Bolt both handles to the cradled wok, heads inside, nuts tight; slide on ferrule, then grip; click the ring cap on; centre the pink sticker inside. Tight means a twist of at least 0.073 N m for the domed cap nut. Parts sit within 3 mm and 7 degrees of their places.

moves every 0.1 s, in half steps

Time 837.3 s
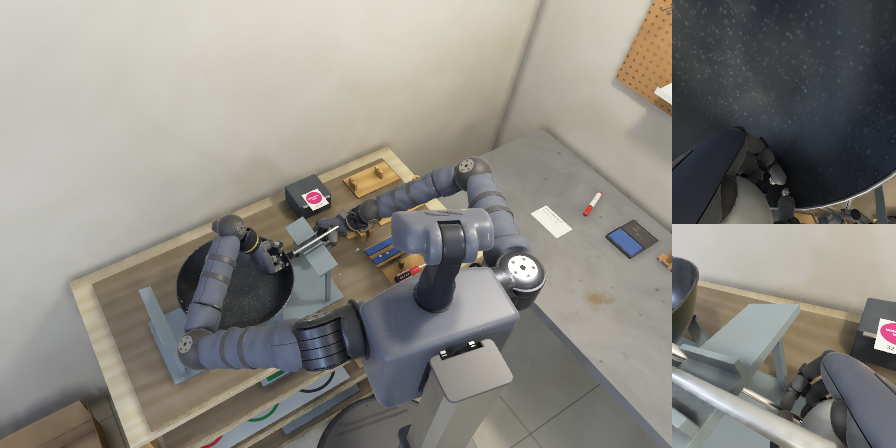C552 R489850493460578451433511573000t518540605i519555607m507545563r489543556l478542551e591765493 L465830474570549552507423563006t517469606i518441608m507455563r490458556l478458551e423802388

R500500496501500503500 L501498498
R500500491506504505500
R501500498513508510500 L500500500t500499500m500500501
R504498506517512512500 Lt500497500i500498500m500501505r500501502l500502504
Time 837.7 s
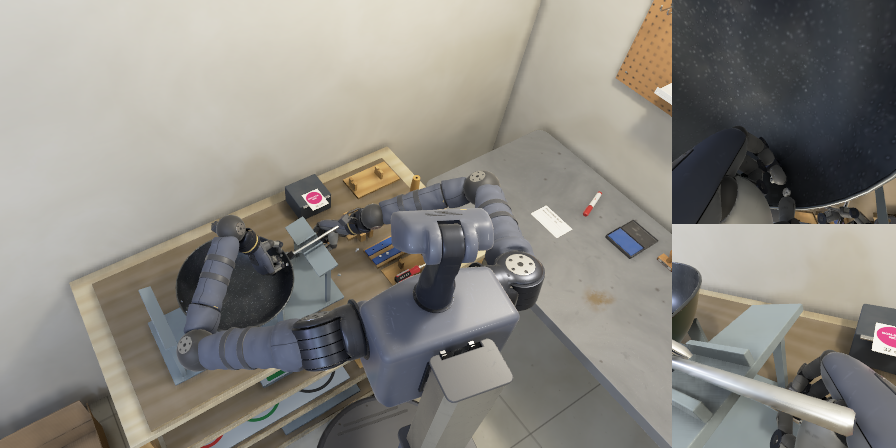C552 R489850493454578458435503576000t518540605i519555607m507545563r489543556l478542551e599777492 L465830474570549552506423563006t517470606i518441608m507455564r490459556l478459551e423802388

R503498503518512513500 Lt500496499
R500498500518512515500 Lm500501504
R500500500516512514500 Lm500500503r500500502l501500502
R500500500516510514500 Lm500500504
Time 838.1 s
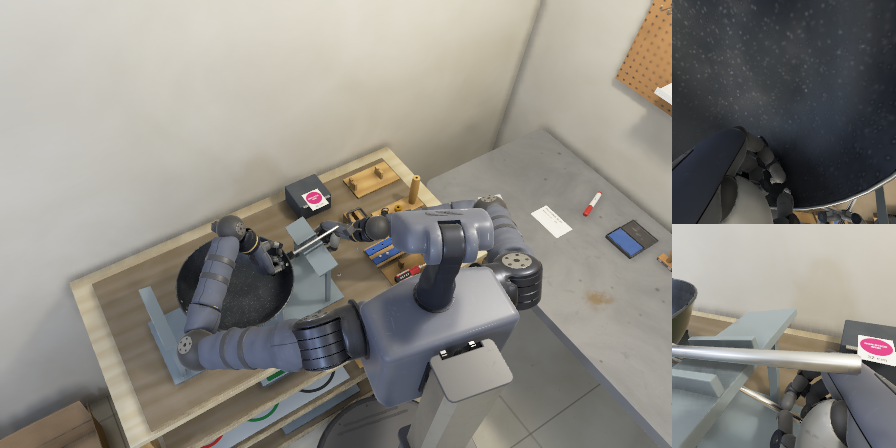C552 R488849494444578472443488581000t518540605i519555607m507545563r489543556l478542551e608795486 L465830474570549552506423563003t517466606i518439608m507457569r490459559l478460556e423802388

R500500500517510512500 Lt500500501m499500504r500499504l501500502
R500500500517512512500e515558467 Lm499500504r500500504
R501500498519514515500 Ll500500502
R501500498528518521500 Lr500500502l500500502
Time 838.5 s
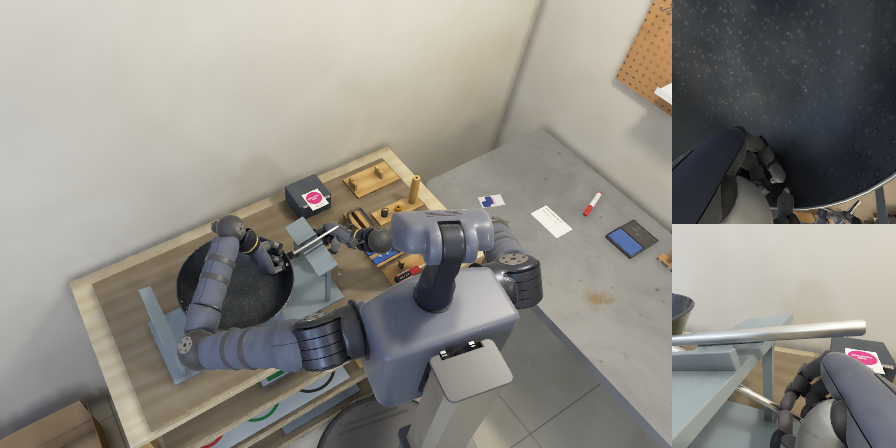C552 R488849494434574489453470583000t518540605i519555607m507545563r489543556l478542551e611809479 L465830474570549552506423563003t517466607i518439608m506457573r490459564l478460558e423803388

R501500498534522526500 Lr500500502
R501500498535524529500 Lr500500502
R501500498536524527500e487596382
R501502498532522526500
